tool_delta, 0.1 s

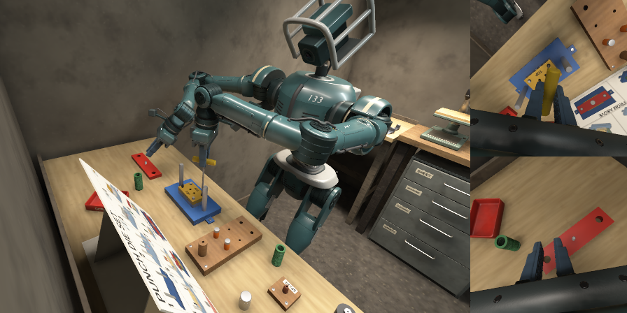R -275 495 819, -60 79 -16, -25 0 97, 18. L -51 406 650, -1 100 1, -21 0 -98, 16. Base. Camera 594, 6 50 86, 99 -11 0

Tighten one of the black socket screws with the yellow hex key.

R500500500 L500500500500500499484
